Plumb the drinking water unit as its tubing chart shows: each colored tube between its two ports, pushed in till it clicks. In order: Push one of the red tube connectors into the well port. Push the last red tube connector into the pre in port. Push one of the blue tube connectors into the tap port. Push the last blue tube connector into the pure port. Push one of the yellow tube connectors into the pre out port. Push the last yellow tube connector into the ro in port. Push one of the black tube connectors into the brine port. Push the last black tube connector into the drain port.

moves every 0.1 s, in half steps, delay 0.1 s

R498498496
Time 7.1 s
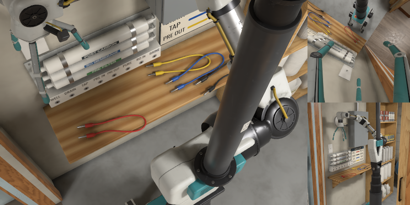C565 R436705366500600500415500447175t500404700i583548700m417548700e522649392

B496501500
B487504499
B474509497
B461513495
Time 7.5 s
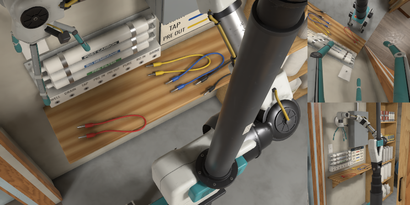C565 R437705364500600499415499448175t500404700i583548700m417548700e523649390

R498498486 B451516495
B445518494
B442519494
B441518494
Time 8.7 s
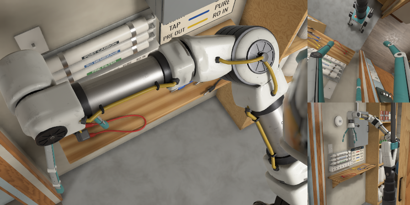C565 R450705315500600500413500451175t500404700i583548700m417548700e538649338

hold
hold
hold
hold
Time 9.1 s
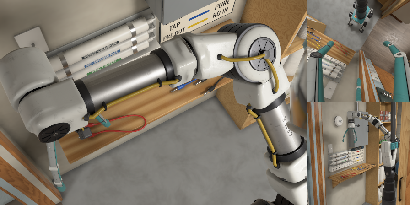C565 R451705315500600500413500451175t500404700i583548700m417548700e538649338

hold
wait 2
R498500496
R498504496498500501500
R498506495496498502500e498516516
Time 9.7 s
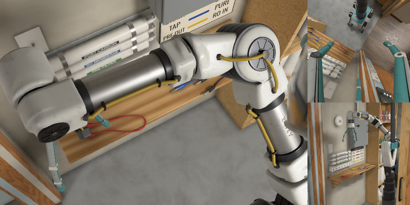C565 R451705315500600500413500451175t500404700i583548700m417548700e538649338

R498510495493498503500e498522525
R496514495490498502500e497532532
R496516495488498503500e497538538
R495520493486498504500e497546543
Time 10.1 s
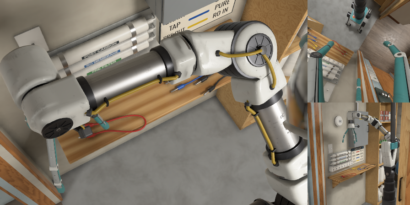C565 R450707315498600496413496450175t500404700i583548700m417548700e538652341

R495522493485498506500e498552549
R495524493484498507500e499560553
R494524496480498509500e501568556
R495526498478498510500e502578558
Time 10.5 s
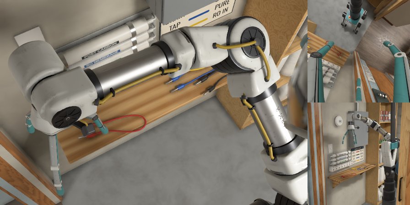C565 R449711314495599487414489450175t500404700i583548700m417548700e538660348

R496526500476500511500e503588560
R496526502474500511500e507596560
R495526504471502513500e509602560
R498526510471506513500e515612559
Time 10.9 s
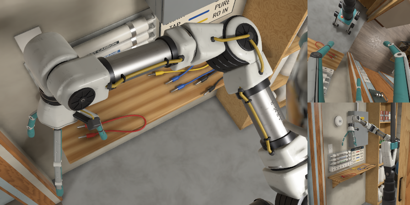C565 R448715313489596474416477451175t500404700i583548700m417548700e538673358

R498528516470508516500e519622557
R501528522470510516500e521632552
R501530528468512516500e527640547
R504530533466516517500e533642540
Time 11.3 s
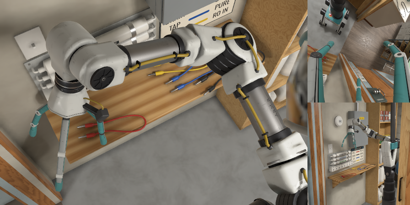C565 R448719315480589459416463460175t500404700i583548700m417548700e541691367

R507532541466520517500e543648533
R513536549466522517500e548650525
R516540556468526516500e553652516
R519544564467528515500e560652506
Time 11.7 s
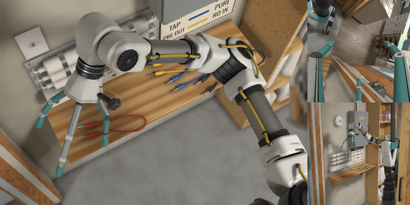C565 R448724322467577446417448478175t500404700i583548700m417548700e547715373

R524550570469532514500e566650497
R531556576470534511500e572648485
R537562580472538510500e579646476
R545568583471540508500e584640467
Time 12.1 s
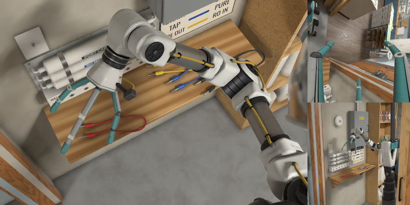C565 R451731334451563440420440503175t500404700i583548700m417548700e557739374

R552574584472542506500e589634458
R561580584476542504500e592624451
R568584584478544501500e595614443
R574588579480544500500e597604437
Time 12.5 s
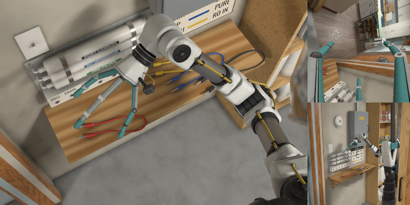C565 R459743348435552445426440530175t500404700i583548700m417548700e571761368

R582590575481544497500e599592432
R586590571482544495500e600582429
R590590565486542493500e597570427
R594588559487540490500e595560427
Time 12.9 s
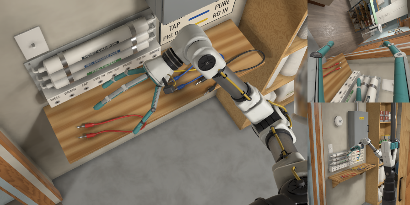C565 R471757362423548457436445554175t500404700i583548700m417548700e587777357

R597584551491540489500e594550426
R599580546493538488500e592540426
R598574540494536487500e588532428
R596570534494534487500e584524432
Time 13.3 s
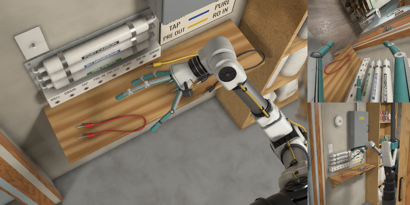C565 R487771372418550472447452570175t500404700i583548700m417548700e603787345

R594564529496532486500e578516435
R589556522496528486500e574510439
R584550517498526486500e567504444
R578544514499524487500
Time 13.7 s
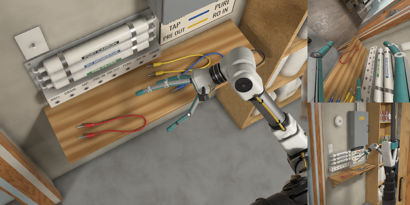C565 R502782378418555486458458580175t500404700i583548700m417548700e615790334

R573538511499520487500
R565530508500518489500
R557524505501516488500
R547520503502514490500
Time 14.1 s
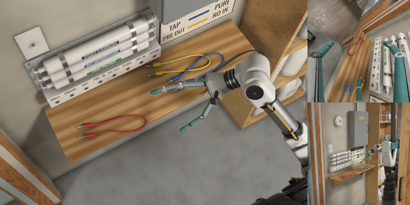C565 R514789381420560495465461585175t500404700i583548700m417548700e625790326

R540516502501510493500
R531512501499508494500
R522508501500506496500
R513504499
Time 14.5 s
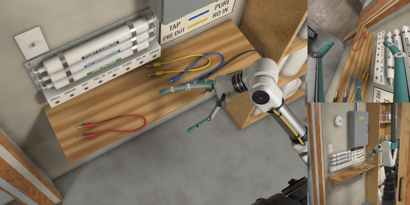C565 R521792382423563500468462587175t500404700i583548700m417548700e630789321

hold
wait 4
R498496496
R498496495
hold
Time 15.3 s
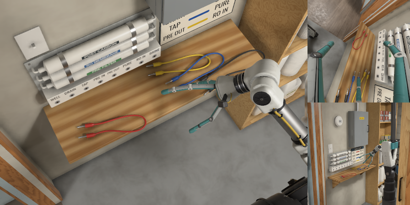C565 R522792382423564501469462587175t500404700i583548700m417548700e631789320

hold
hold
R489502494t500503500i497499500m503499500
R474508492500498500500t500509500i492496500m508496500
R447516489500496500500t500512500i490494500m510494500
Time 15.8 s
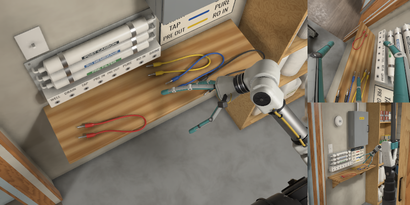C565 R522792382423564501469462587175t500405700i583548700m417548700e631789320

R424526486501494502500t500511500i491494500m509494500
R399534484501492502500t500511500i491494500m509494500
R381542478500490504500t500511500i491495500m510494500e422534517
R369546477500490504500t500511500i490495500m510495500e409536516
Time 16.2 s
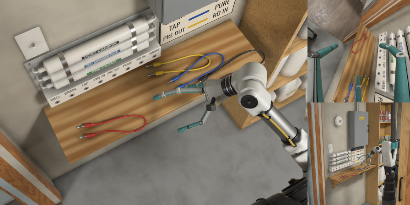C565 R511796380423564498466462586148t500420700i570540700m430540700e625792323

R364548475500490504500t500511500i490495500m510495500e405536512
R364548475502490504500t500511500i490494500m510495500e402532511
R364548475502490504500t500511500i491494500m509494500
R364548475502490504500t500511500i490494500m510494500
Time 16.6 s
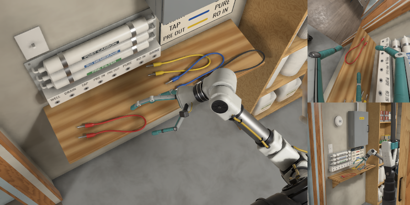C565 R490804376422562493462461584119t500435700i557533700m443533700e609798326

R365546477502490504500t500511500i490494500m510494500
R369546475502490504500t500511500i490494500m510494500
R376546476502492504500t500512500i490494500m510494500
R392540478501494502500t500512500i490494500m510494500
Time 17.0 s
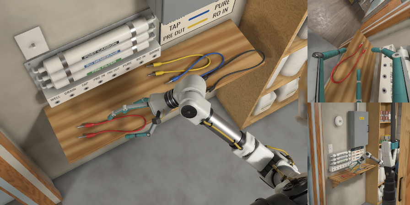C565 R468812373421560488458460582090t500449700i545526700m456526700e593801327

R411534482501496502500t500512500i489494500m510494500
R440522487501496502500t500512500i489494500m511494500
R464514492t500512500i489494500m511494500
R482506495t500513500i489494500m511494500
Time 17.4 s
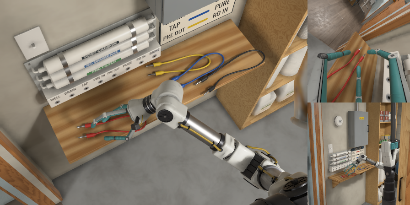C565 R452819370421559486455460580060t500465700i532518700m468518700e581801328

Rt500512500i489494500m511494500
Rt500506500i495497500m505497500
Rt500503500i495497500m505497500
Rt500507498i492495498m508495498
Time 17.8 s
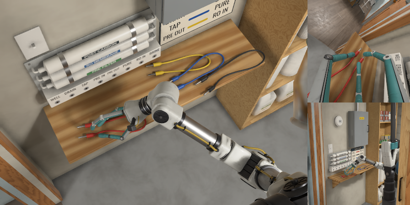C565 R450820369421559485455460580030t500480700i519511700m481511700e579801328

Rt500501500i498499500m502499500
R497500497
R491506495
R481512491t500499500
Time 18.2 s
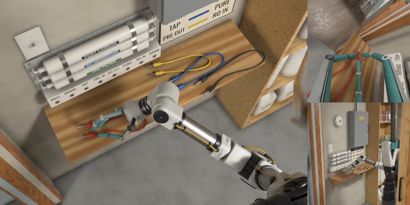C565 R450820369421559485455460580024t500482700i516509699m484509699e579802327

R471520489
R467526489
R469530490
R477526493
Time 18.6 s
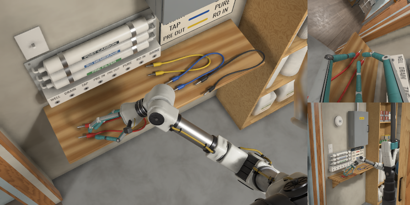C565 R446823368421559485455460580026t500481700i517510700m483510700e576802327

R484520494
R492514497
R497508497
R498504496t500505500i495497500m505497500
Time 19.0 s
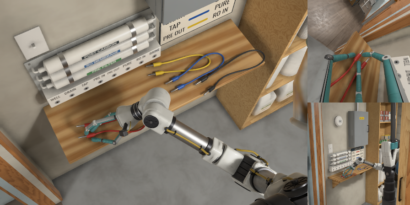C565 R443827367421559485455460580026t500481700i517510700m484510700e574802326

R499504498
R499506498t500505500i495497500
Rt500501500i496497500m504497500
Rt500504499i495497498m506495498
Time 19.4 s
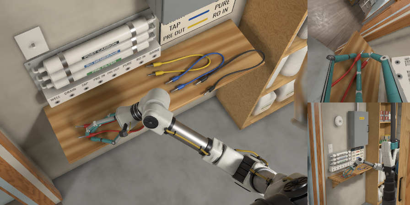C565 R443827367421559485455460580016t500486699i512507700m488508700e574802325

R499504498t500508497i490494495m511492495
R499504498500500500500t500509497i490494496m512492495
hold
R499500498i493496498
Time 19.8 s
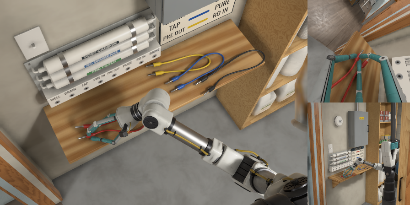C565 R443828367420559485455459580010t500488699i507504698m490508699e574802325

R499496498
R499488498
R499480498
R499472498t500506499i496498499m507493497
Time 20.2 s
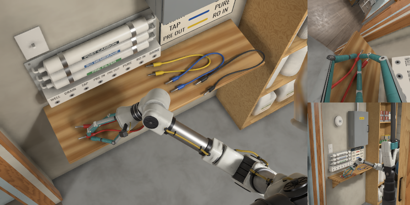C565 R443827367420559485455460580010t500488699i507504698m490508700e574802325

R499468498
R499470498
R499476498t500506498e496498500
R501484497
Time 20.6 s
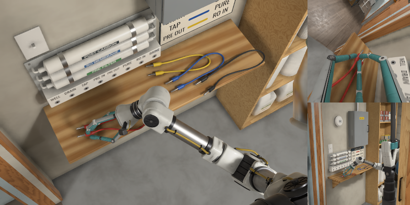C565 R443823367420559485455459580010t500487699i507504698m490508700e574802326

hold
hold
hold
hold
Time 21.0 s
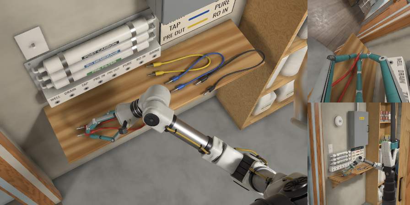C565 R443821367420559485455460580010t500487699i507504698m490508700e573802326

hold
R497496497498504501500
R495494498498510501500
R489490496496518502500
R487486495495528502500
R482482495493536505500
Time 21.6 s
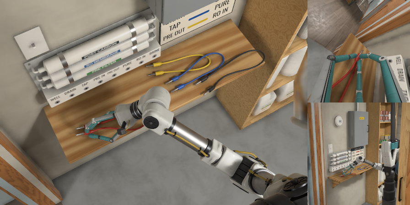C565 R442821368419558489461461583010t500487699i507504698m490508700e573803324

R481480496492544506500
R476478495492546506500
R476476495489548505500
R474476496489550505500
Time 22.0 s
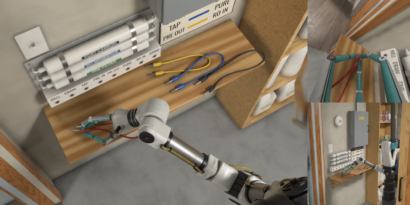C565 R439818368417556505482464592010t500487699i507504698m490508700e569806314

R474476496489550505500
R473476494492550506500
R473476494492550506500t500507498i494497498m509493497
R473476494491550504500t500508497i493496497m510492496e437492423
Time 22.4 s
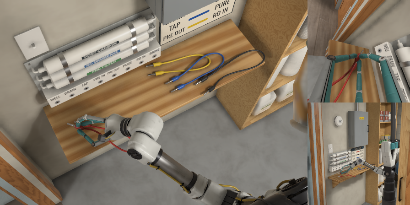C565 R435814369420554524509470595010t500487699i507504698m490508700e559808299

R474476496491550504500m511492495e451490449
R474478496491550504500t500507498i495497498m509493496e462490473
R472476497492550506500t500505499i497498499m508493497e463488486
R471474498490548507500e461486495
